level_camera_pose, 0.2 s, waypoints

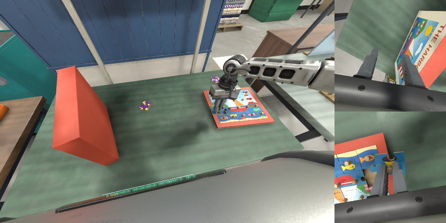R 250 449 324, 2 98 -21, -99 0 -11, 10. L -462 196 216, 0 100 0, 83 0 55, 44. Base. Head -11 56. Camera 543, 0 83 56, 100 0 0
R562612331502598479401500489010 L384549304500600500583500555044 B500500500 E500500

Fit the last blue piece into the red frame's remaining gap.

R572615338503598480402500482000 E501500
